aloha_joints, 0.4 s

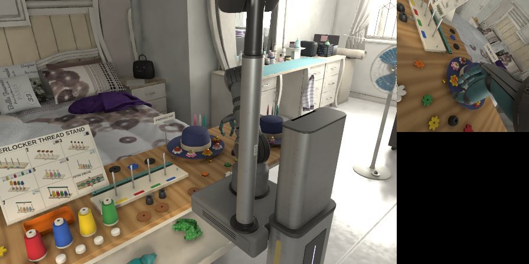R joints 20 31 -34 102 -117 -63 65, 422 -242 174, 0 0 -100, 87 50 0, 21, tips 13 22 104, 20 56 105, 5 56 106. Torso joints 548. Base. Camera -544 720 784, 71 -57 -40, -63 -77 -2
[0.343, 0.542, -0.600, 1.773, -2.035, -1.107, 1.127, 0.26, 0.013, 0.022, 0.104, 0.020, 0.056, 0.105, 0.005, 0.056, 0.106, 0.548, 0.000, 0.000, 0.000]

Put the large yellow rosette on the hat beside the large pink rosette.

[0.343, 0.543, -0.600, 1.772, -2.035, -1.108, 1.127, 0.26, 0.013, 0.022, 0.104, 0.020, 0.056, 0.105, 0.005, 0.057, 0.106, 0.548, 0.008, 0.123, 0.001]
